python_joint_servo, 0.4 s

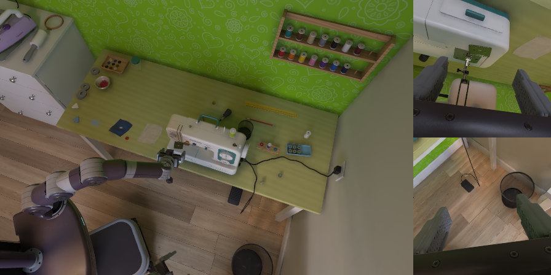R joints 24 4 36 120 130 29 22, 460 -273 202, 70 10 -71, 14 -99 0, 94. L joints -12 56 -2 79 123 -46 -71, 633 204 169, 36 54 -76, -83 56 0, 94. Torso joints 672. Base. Camera 574 -309 1464, 17 36 -92, 90 -43 -1
right.servo_j([0.413, 0.063, 0.631, 2.092, 2.270, 0.511, 0.393])
right.gripper.move(0.094)
left.servo_j([-0.211, 0.977, -0.038, 1.385, 2.140, -0.800, -1.233])
left.gripper.move(0.094)
torso.move(0.672)
base.move(0.000, 0.000, 0.000)

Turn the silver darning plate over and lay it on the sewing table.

right.servo_j([0.412, 0.063, 0.632, 2.091, 2.271, 0.511, 0.391])
left.servo_j([-0.255, 1.041, 0.014, 1.356, 1.866, -0.898, -0.955])
left.gripper.move(0.061)
